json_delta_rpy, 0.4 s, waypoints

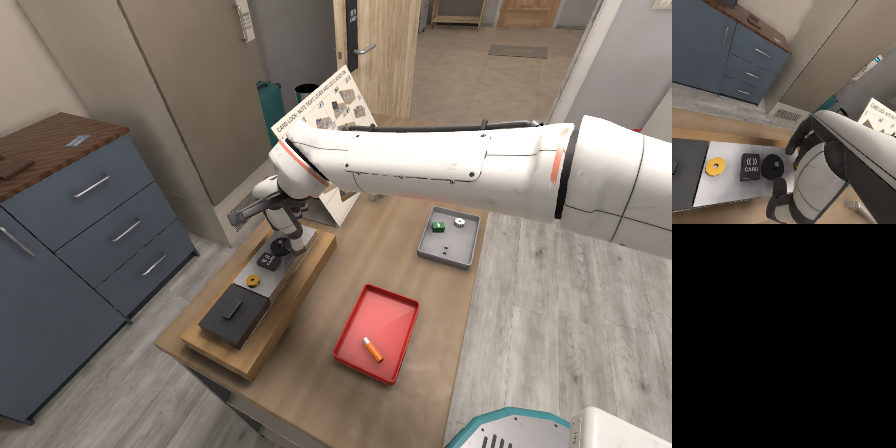R 801 -63 101, 0 0 -100, 91 -41 0, 28, tips 23 32 155, 23 101 156, 9 62 105, -14 57 94, -30 56 84. Base. Camera 444 241 581, 41 -58 -70, -85 -53 -7

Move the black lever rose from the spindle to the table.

{"arm": {"position": {"x": 5.8, "y": 6.3, "z": -27.0}, "rotation": {"roll": -0.1, "pitch": -0.3, "yaw": 0.5}, "grip": 0.21, "thumb": {"thumb_x": -0.3, "thumb_y": -0.6, "thumb_z": 0.0}, "index": {"index_x": -0.2, "index_y": -0.1, "index_z": 0.1}, "middle": {"middle_x": 0.0, "middle_y": 0.1, "middle_z": -0.6}, "ring": {"ring_x": -0.1, "ring_y": -0.2, "ring_z": -0.6}, "little": {"little_x": 0.1, "little_y": 0.1, "little_z": -0.2}}, "base": {"forward": -0.2, "left": 0.2, "turn_left": 0.0}}
